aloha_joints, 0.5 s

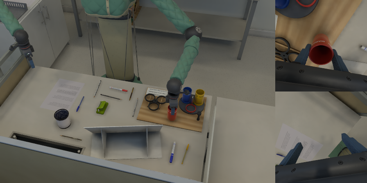R joints 72 77 -95 124 -107 73 -79, 563 -424 221, 0 0 -100, -78 -63 0, 110. L joints 25 51 -27 86 55 -91 112, 749 570 105, 0 1 -100, 99 15 0, 56. Torso joints 837. Base. Camera 1947 601 1519, -67 -14 -72, -17 98 -3
[0.433, 0.892, -0.466, 1.504, 0.953, -1.586, 1.957, 0.51, 1.257, 1.347, -1.664, 2.162, -1.865, 1.276, -1.384, 1.00, 0.837, 0.000, 0.000, 0.000]

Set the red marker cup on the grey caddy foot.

[0.276, 1.004, -0.266, 1.605, 1.026, -1.629, 2.388, 0.42, 1.258, 1.347, -1.664, 2.163, -1.864, 1.277, -1.385, 1.00, 0.836, 0.000, 0.000, 0.001]
